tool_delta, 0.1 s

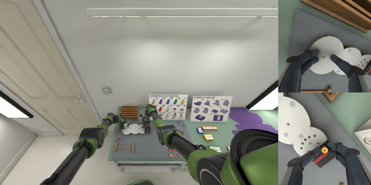R 67 937 504, 1 100 3, 62 -3 78, 17, tips 0 -17 145, 12 16 147, -12 17 147. L -141 941 493, 20 98 5, 95 -21 23, 28, tips 0 23 145, 12 -22 147, -12 -22 147. Base. Camera 1849, 0 68 73, 100 0 0

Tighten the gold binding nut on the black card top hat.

R498498498499502416501t500499501i500501500m500500500 L498499502500500500504t500500500i500498501m500494502 B500500500
